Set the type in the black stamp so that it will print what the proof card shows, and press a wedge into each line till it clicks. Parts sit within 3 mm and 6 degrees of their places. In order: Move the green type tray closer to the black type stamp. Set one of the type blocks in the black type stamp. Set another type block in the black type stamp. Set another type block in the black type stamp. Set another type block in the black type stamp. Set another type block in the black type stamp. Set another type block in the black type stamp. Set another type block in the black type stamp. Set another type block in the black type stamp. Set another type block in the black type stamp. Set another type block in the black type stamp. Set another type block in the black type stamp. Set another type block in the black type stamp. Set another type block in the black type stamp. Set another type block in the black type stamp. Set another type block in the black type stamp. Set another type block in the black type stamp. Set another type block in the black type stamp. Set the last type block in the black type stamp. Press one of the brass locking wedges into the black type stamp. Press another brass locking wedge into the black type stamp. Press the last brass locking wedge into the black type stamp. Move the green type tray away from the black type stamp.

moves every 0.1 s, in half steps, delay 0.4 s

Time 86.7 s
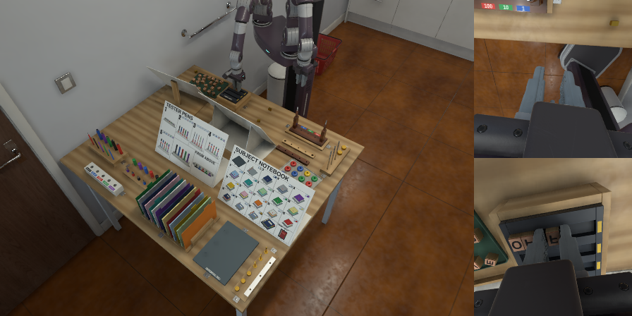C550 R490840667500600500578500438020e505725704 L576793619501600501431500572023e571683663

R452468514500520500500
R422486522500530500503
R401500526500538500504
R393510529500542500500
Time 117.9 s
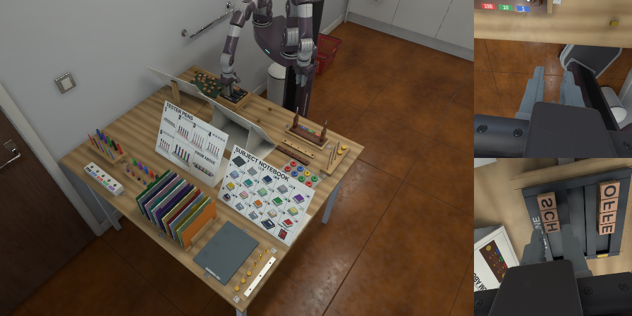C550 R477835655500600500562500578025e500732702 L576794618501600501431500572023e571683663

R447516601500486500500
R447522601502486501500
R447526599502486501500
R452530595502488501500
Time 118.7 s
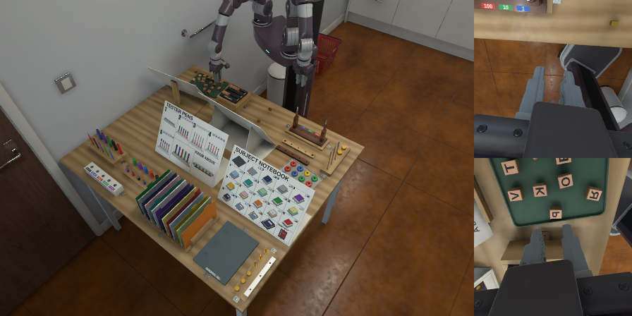C550 R460836687500600500549500587025e487722718 L576794619501600501431500572023e571683663

hold
R501500503
R502500501500500500500
R501500503
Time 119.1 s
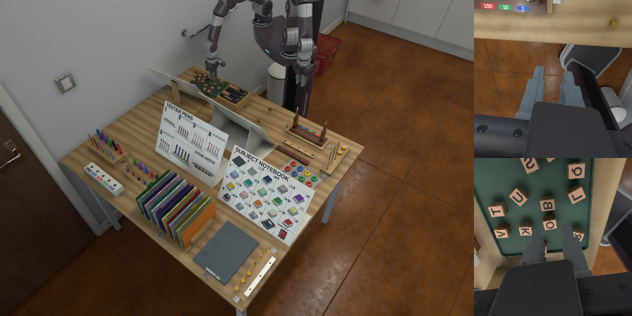C550 R452844701501600500543500590025e480726724 L576793619501600501431500572023e571683662

hold
R499498502
R498508499
R498522495
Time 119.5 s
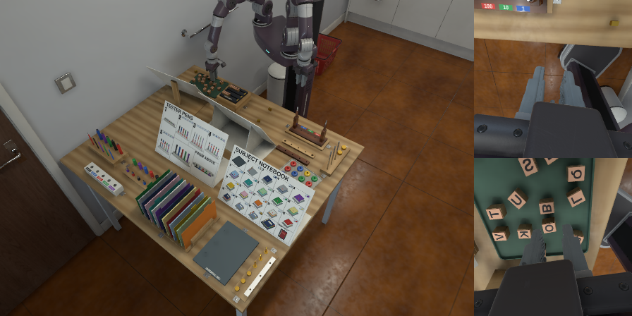C550 R453844701500600500543500590025e480727724 L576794619501600501431500572023e571683662

R498530495
R499532497
R498528499
R499524502
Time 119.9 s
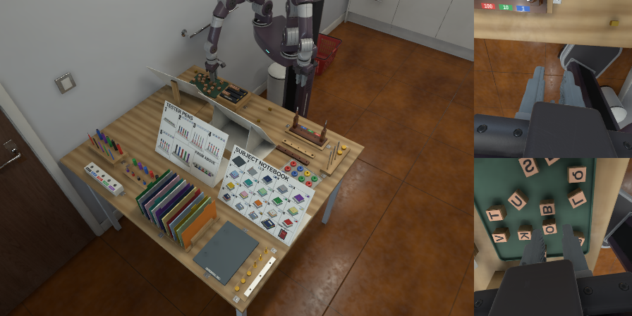C550 R452845701500600501543500590025e479727723 L576794619501600501431500572023e571683662

R501516503
R501506503499500502488
hold
hold
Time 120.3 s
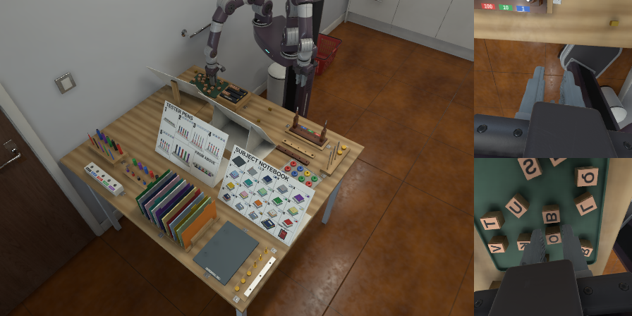C550 R452852700500600501543499590025e478733722 L576794618501600501431500572023e571683663

hold
hold
R501488503498500499493
R501474503498500499504
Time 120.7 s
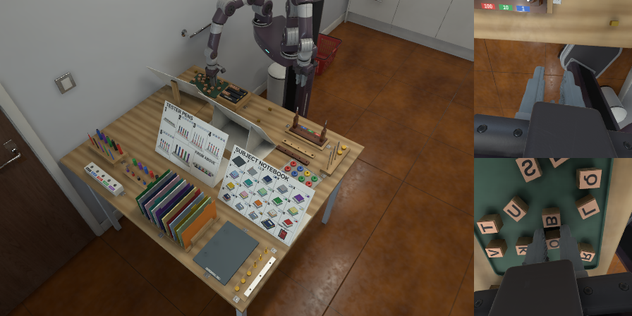C550 R452854700499600500543500590019e477735721 L576794619501600501431500572023e571683662

R501460503
R502448501
R506440496500488500500
R513438486500470500500
R520448470499442502500e523460488 Le500502500
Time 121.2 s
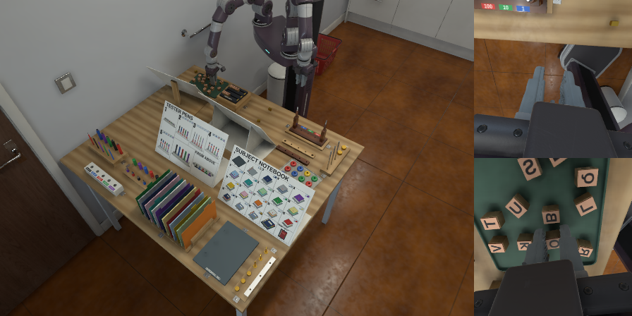C550 R452850700500600499543501590019e478733722 L576794618501600501431500572023e571683662

R531462455498414504500
R535474446498396504500
R537474442498392505500
R537474442498392505500
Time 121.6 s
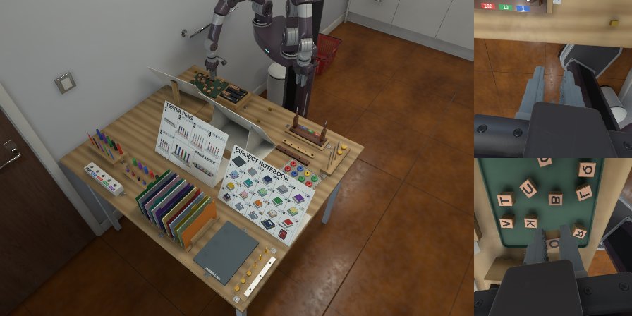C550 R453839697499600499530501596019e481724724 L576794619501600501431500572023e571683662

R538476443499390508500
R538482443500392509500
R537488442500392509500
R537494440500392509500
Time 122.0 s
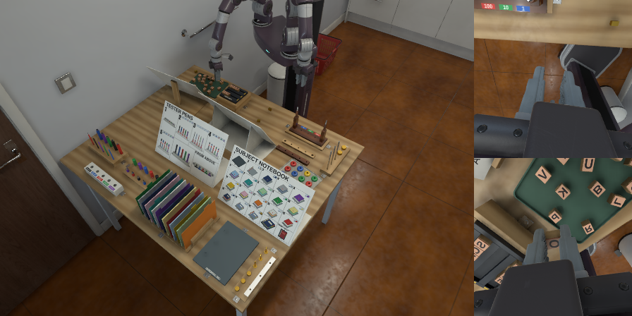C550 R459834687497600497467502594019e488719719 L576794618501600501431500572023e571683663

R539496441500392509500
R539498441501394512500
R537498440501394512500
R538500443501396512500
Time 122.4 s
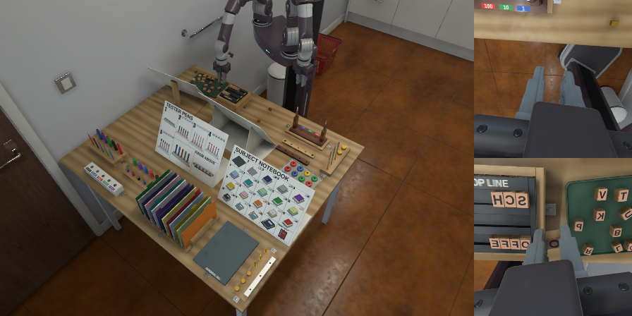C550 R468830673495600494406497534019e494718714 L576794618501600501431500572023e571683663

R535502446501400512500
R527512459502426510500
R514524478499460506500
R505524493498484504500
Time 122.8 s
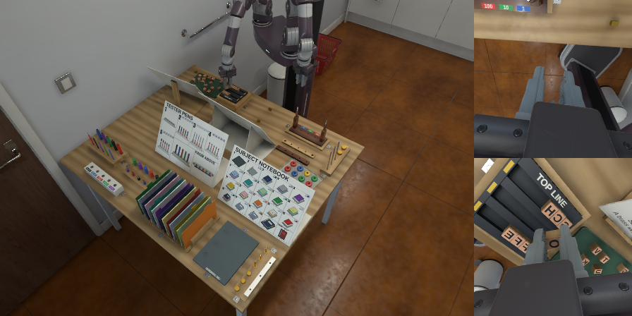C550 R475830660493599492410490458019e500721708 L576794619501600501431500572023e571683663

hold
hold
hold
hold
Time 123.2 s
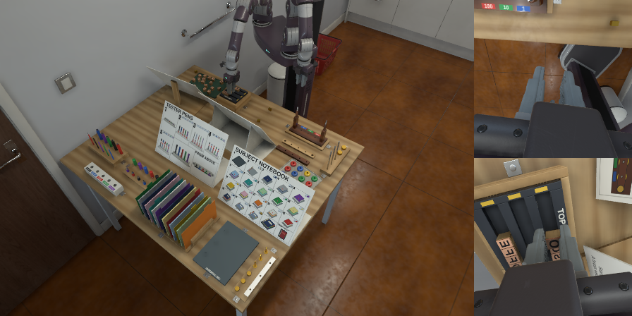C550 R480834652492599490438487423019e504726703 L576794618501600501431500572023e571683663

R502502501
R502506501
R504510502
R504510502
R502510501
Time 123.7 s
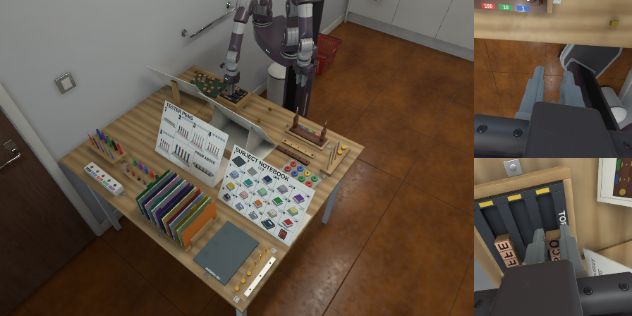C550 R480834652491599489439486422019e504727703 L576794619501600501431500572023e571683663

R501508503
R503504503
R504502506
R502502505503500497500
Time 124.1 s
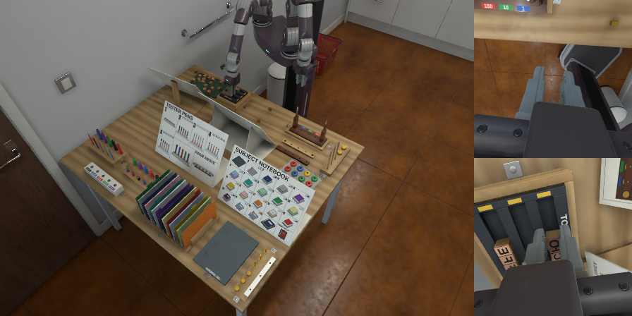C550 R481837652491599489438486422019e504728702 L576794619501600501431500572023e571683663

R499502502509500491500
R499506502512500488500
R500508500514500489500
R500506500510500491500
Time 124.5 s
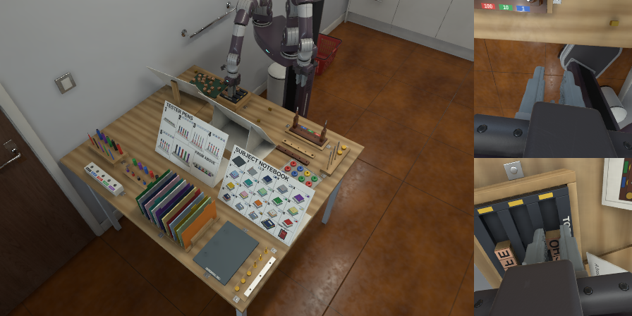C550 R481838652491599489438486422019e504729702 L576794619501600501431500572023e571683663

R497502503
R496498505
R498498505500500500500
hold
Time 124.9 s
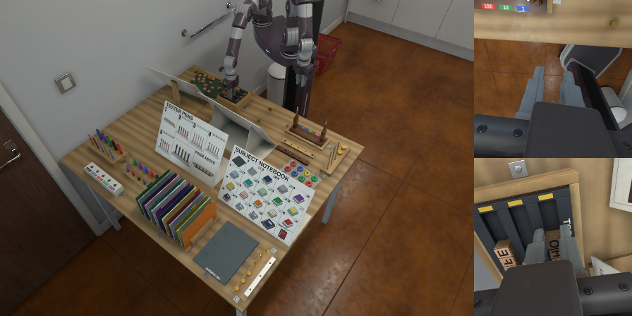C550 R481839652498600498438497422019e502733700 L576794618501600501431500572023e571683663

hold
R499498502500500500510
R501498503500500500506
hold
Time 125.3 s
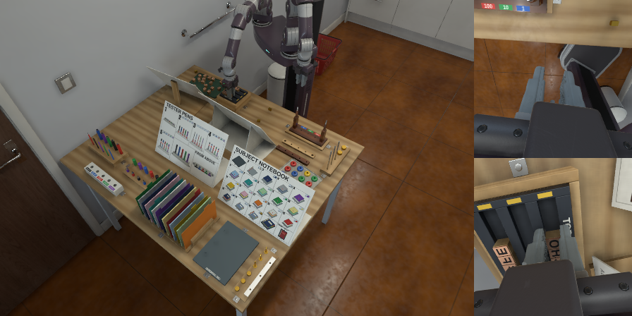C550 R480840652500600500438500422019e501735699 L576794619501600501431500572023e571683663

R501480503
R498458504
R486454518500516500500
R467466540500538500500
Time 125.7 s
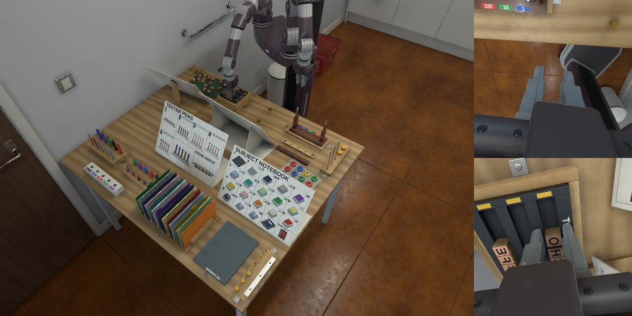C550 R480840652500600500438500422025e501735699 L576794618501600501431500572023e571683663

R446484563500560500500
R428498578500576500500
R422508588503586499500
R419510589503588499500
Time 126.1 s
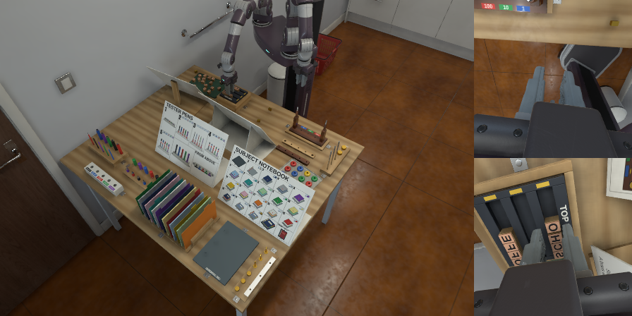C550 R479833653500600500435500424025e501730701 L576794618501600501431500572023e571683663

R419514589502588501500
R419516589500588500500
R421518590500588500500
R421520590502588501500
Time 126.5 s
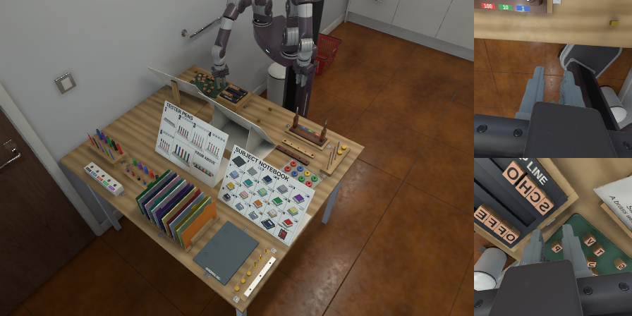C550 R463833670500600500404500473025e492725709 L576793619501600501431500572023e571683663

R421520590502590501500
R420520587502590501500
R423518584500586500500
R427518581500580500500
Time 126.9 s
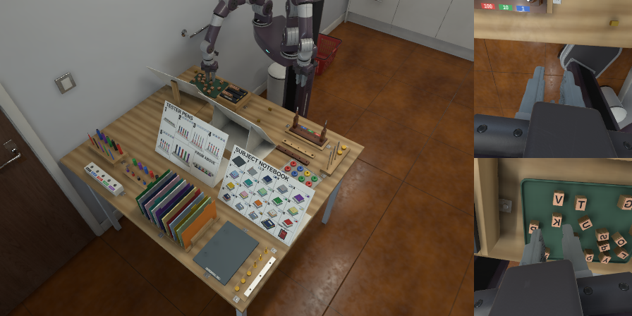C550 R447836688501600499407501535025e481726719 L576794619501600501431500572023e571683663

R446518563501560503500
R468520538501536503500
R486514518501518503500
hold
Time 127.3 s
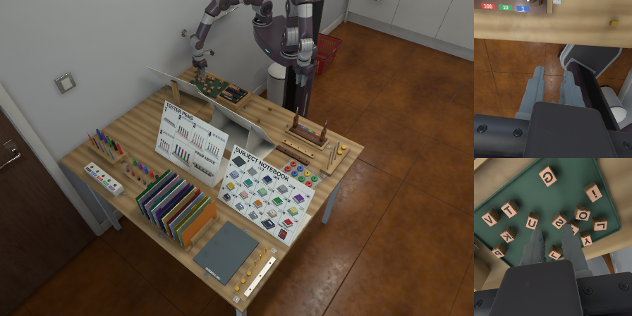C550 R433840704501600500440501580025e471730729 L576794618501600501431500572023e571683663

hold
R500498500
hold
R499512502
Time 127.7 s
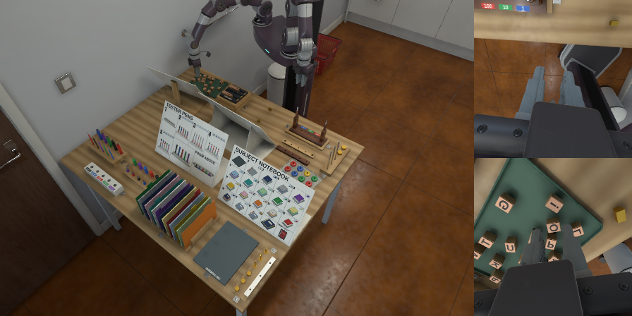C550 R425844713500600500468500595025e466734734 L576793619501600501431500572023e571683663

R501526503
R501534503
R502532501
R502526501
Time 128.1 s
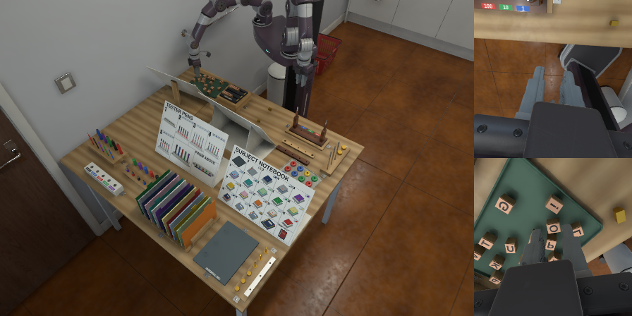C550 R424844713500600500468500595025e466735734 L576793619501600501431500572023e571683663

R504522502
R501514503
R501504503500498500488
hold
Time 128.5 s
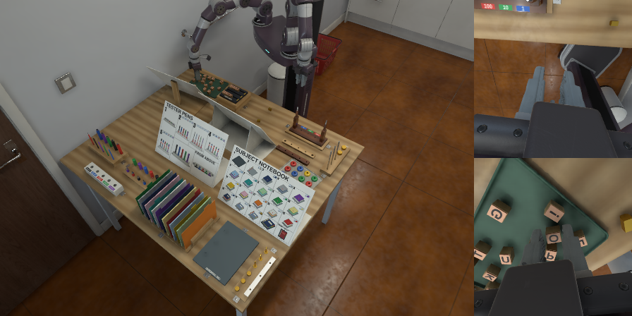C550 R424851713500600500468500595025e465740733 L576793619501600501431500572023e571683663

hold
hold
R500498500500500500493
R500488500500500500504
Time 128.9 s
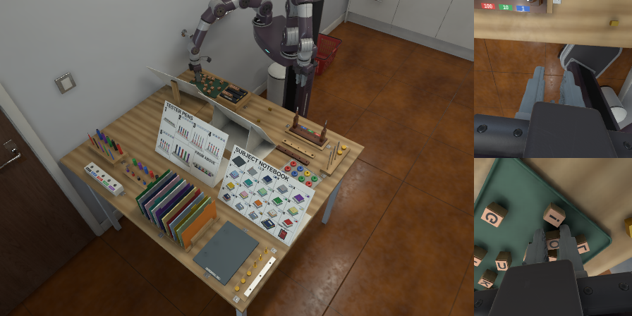C550 R425854713500600500467500594019e464742733 L576793619501600501431500572023e571683663

R502474501
R501458503
R504446502
R516442488498486499500
R534446467497468501500
R556458444498444504500
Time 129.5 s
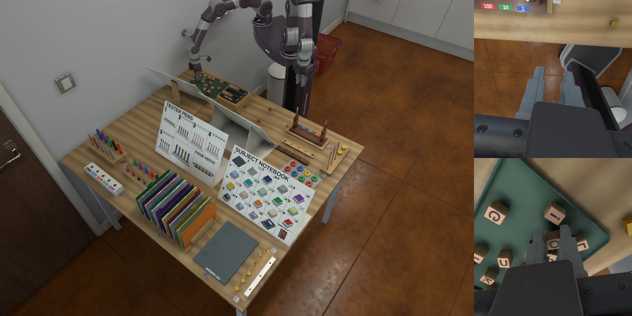C550 R424851713500600500467500594019e465740733 L576794619501600501431500572023e571683663

R576468422498424504500
R587474412498412504500
R591474409498410505500
R589474408498410505500
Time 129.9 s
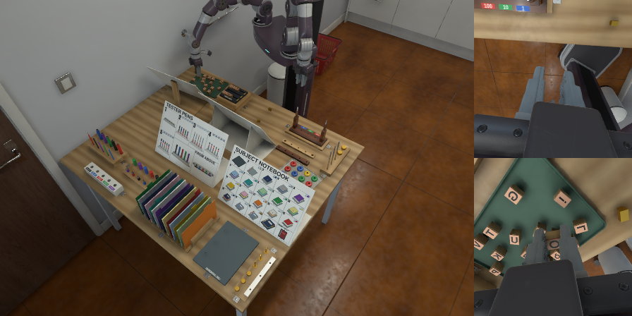C550 R427841710499600499457500590019e468731732 L576793619501600501431500572023e571683663

R589474408498410505500
R589478408498408505500
R589482408499410508500
R591488407498410510500
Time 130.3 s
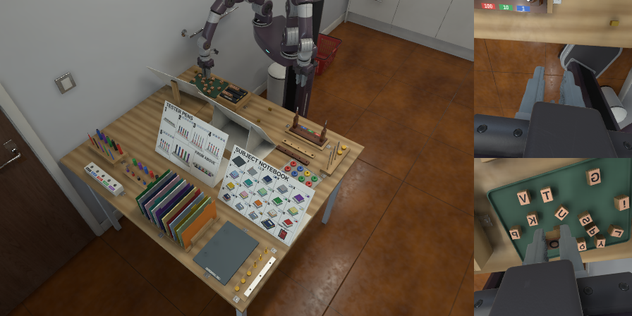C550 R444835692496600497414498551019e480723723 L576794618501600501431500572023e571683663

R591494409500410511500
R588498410500412509500
R584502415500416509500
R562516438500438509500
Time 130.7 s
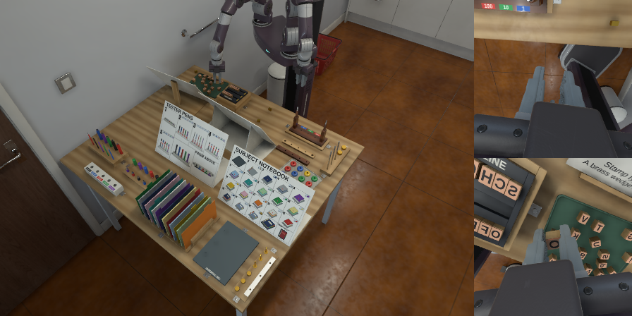C550 R462830673494600494401493489019e492721714 L576794618501600501431500572023e571683663

R535528465499466506500
R512524488499486502500
R503510499
hold
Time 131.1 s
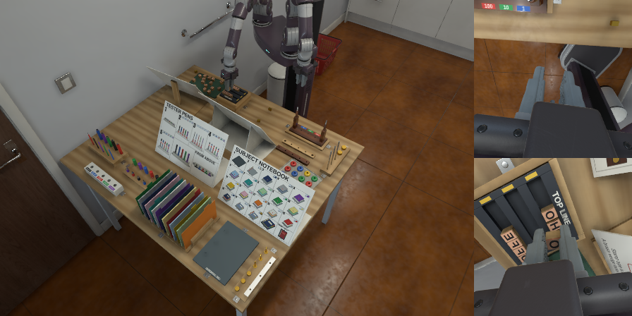C550 R479830654492599491426488433019e504723705 L576794618501600501431500572023e571683663

hold
hold
R502504501
R502508501
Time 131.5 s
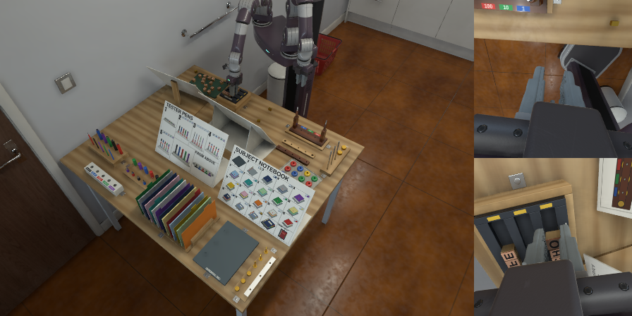C550 R484834649491599490438486422019e506728701 L576794619501600501431500572023e571683663

R502510501
R500510500498500499500
R499508502
R501508503
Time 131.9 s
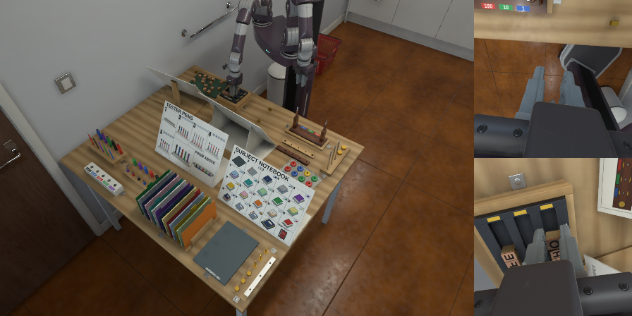C550 R484835649491599490438486422019e506728701 L576794619501600501431500572023e571683663

R504506506
R504502506
R502500505504500495500
R501502503510500491500
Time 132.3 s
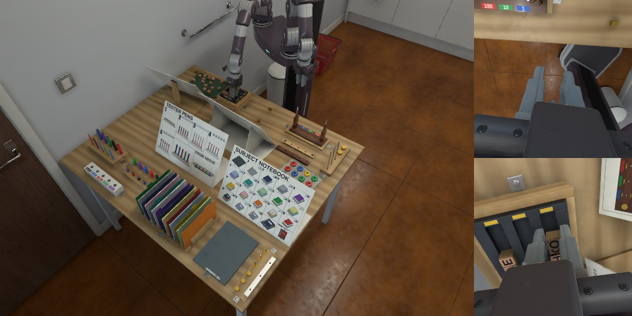C550 R484837649492599489438486422019e506730701 L576794619501600501431500572023e571683663

R500506500514500489500
R500508500513500490500
R499506502510500491500
R496502505
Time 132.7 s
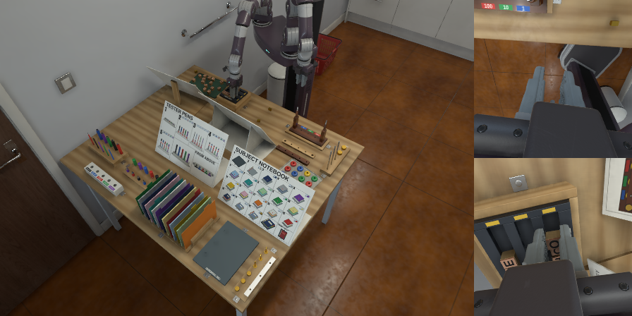C550 R484838649492599490438487422019e506730700 L576794619501600501431500572023e571683663

R492500508
hold
hold
R499498502
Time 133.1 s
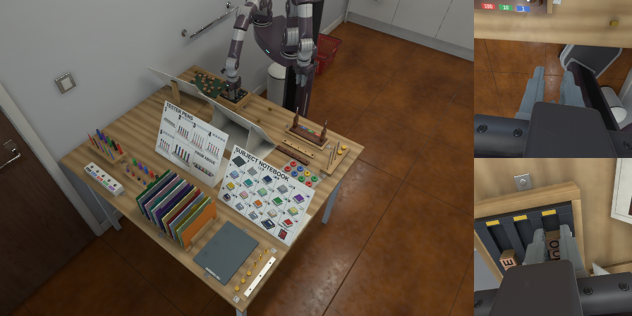C550 R484840649500600500438500422019e504736698 L576794618501600501431500572023e571683663

hold
hold
hold
R501498503500500500510
R501498503500500500506
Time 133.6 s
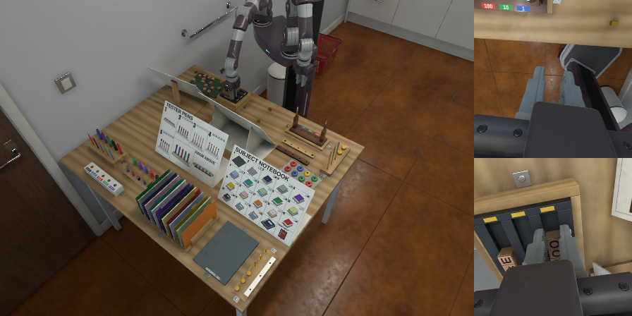C550 R483840650500600500438500422019e503736698 L576794619501600501431500572023e571683663

hold
hold
R501486503
R501466503
R490454513500506500500
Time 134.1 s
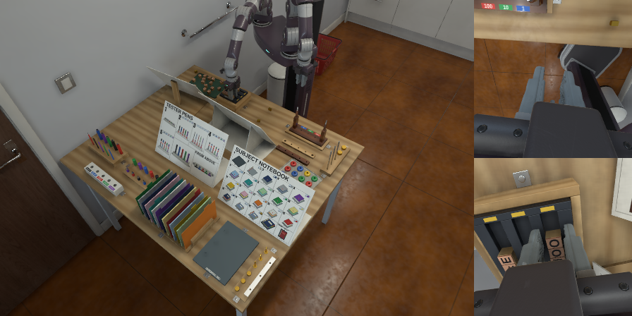C550 R483840650500600500438500422029e503736698 L576794619501600501431500572023e571683663

R471460535500518500500
R450476559500532500500
R432492579500544500500
R420504592500552500500
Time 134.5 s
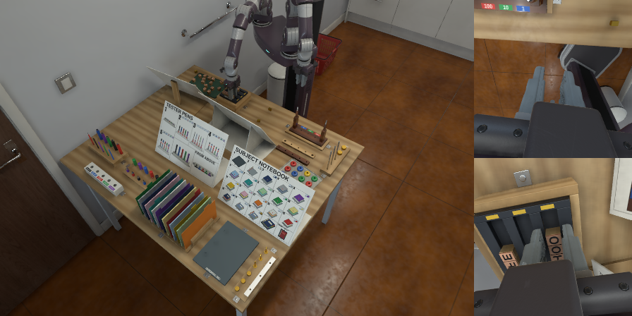C550 R483837650500600500438500422025e503734699 L576794618501600501431500572023e571683663

R415510598500556500500
R416514596502556501500
R418518597502556501500
R418522597502556501500
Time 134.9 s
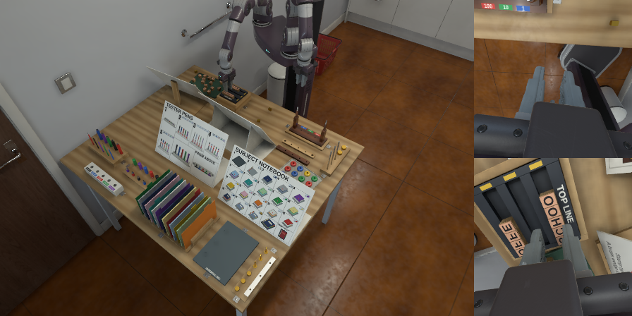C550 R476832658500600500426500433025e498726705 L576794619501600501431500572023e571683663

R418526597502556501500
R418526597502554501500
R419524593500552500500
R432524579500544500500
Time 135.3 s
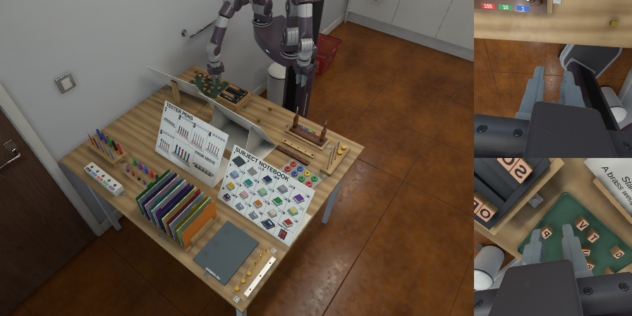C550 R456835680500600499404500472025e486725715 L576794619501600501431500572023e571683663

R454526554501532503500
R476522529501518503500
R493510512
R498502504
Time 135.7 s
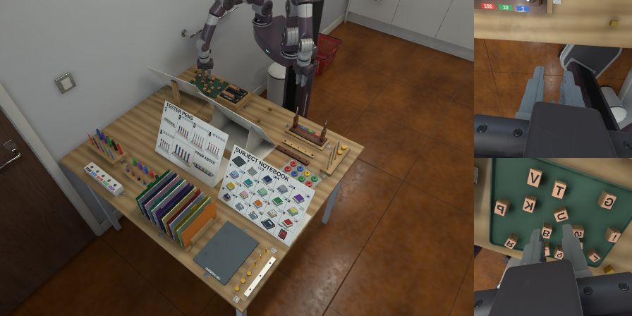C550 R440840699501600499401501510025e475728726 L576794618501600501431500572023e571683663

hold
hold
hold
R499514502
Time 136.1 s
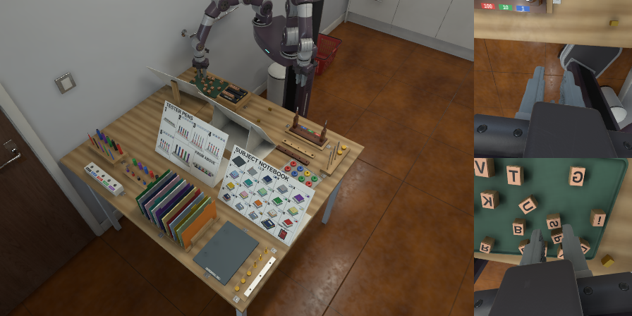C550 R433844707500600499403501525025e470732730 L576793619501600501431500572023e571683663

R501528503
R501534503
R502532501
R500526500
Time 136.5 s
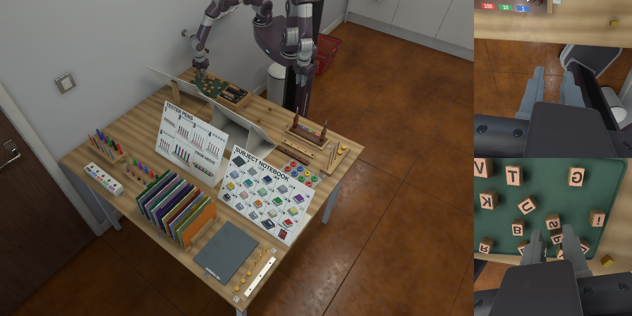C550 R433844707500600500403500525025e470732730 L576794619501600501431500572023e571683663

R502520501
R501510503
R501502503500500500488
hold
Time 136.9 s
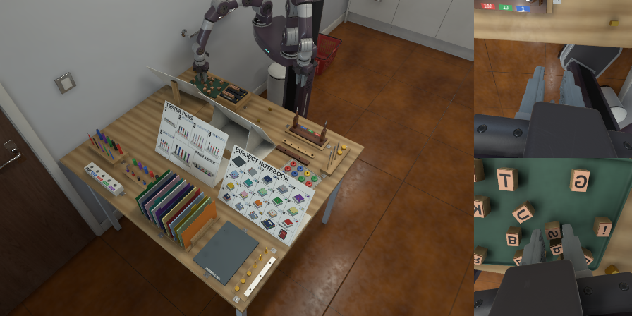C550 R433851707500600500403500525025e469738729 L576794619501600501431500572023e571683663

hold
hold
hold
R501486503500500500493
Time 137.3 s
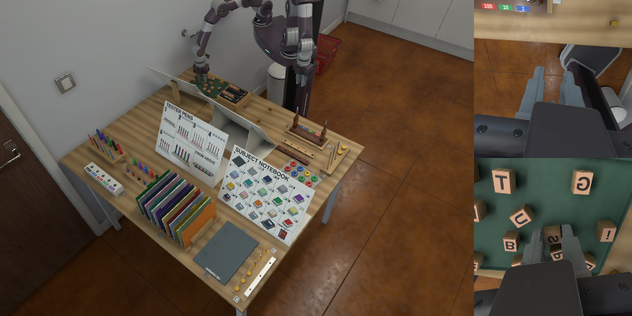C550 R433854707500600500403500525019e468740728 L576793619501600501431500572023e571683663

R501470503500500500504
R502454501
R505446498500498500500
R519442487499488502500
R537446470499474502500
R561454446497454503500
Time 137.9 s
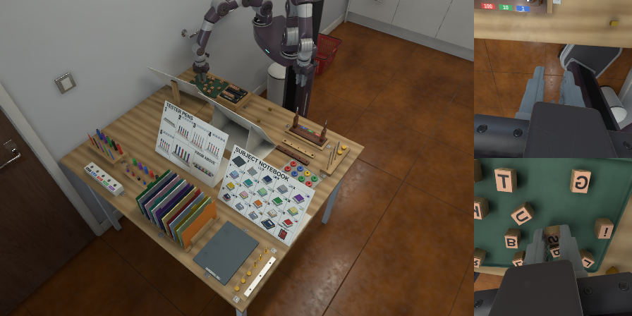C550 R433851707500600500403500525019e469738729 L576794619501600501431500572023e571683663

R580464428496438505500
R590470420495430507500
R593472419494428508500
R593474419497430507500
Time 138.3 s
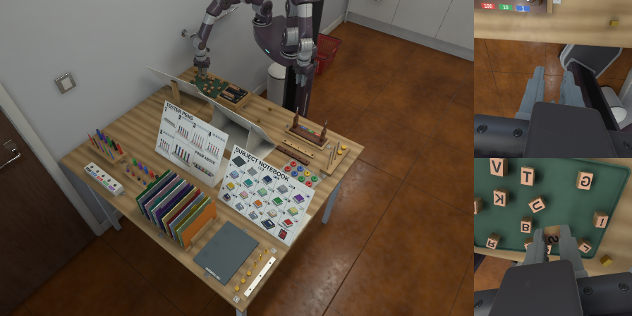C550 R436840703499600499401499516019e473728728 L576793619501600501431500572023e571683663

R593476419497430507500
R590484420496432509500
R583496427496436509500
R559516452498456505500
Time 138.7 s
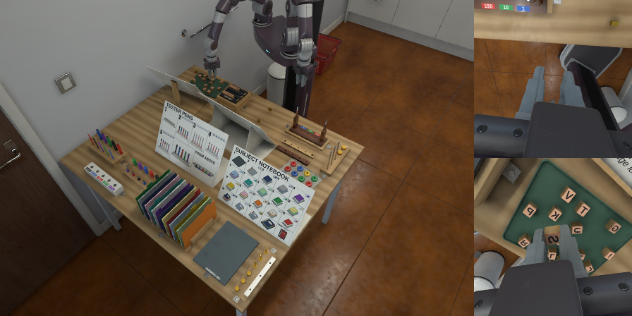C550 R453833687495600495405493470019e486720721 L576794618501600501431500572023e571683663

R531528474498476504500
R510522491
hold
R501500503
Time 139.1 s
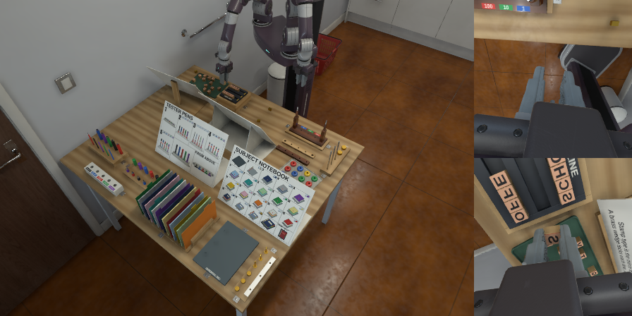C550 R469830673492599491426488433019e498718713 L576794618501600501431500572023e571683663

hold
hold
R501504503
R500508504
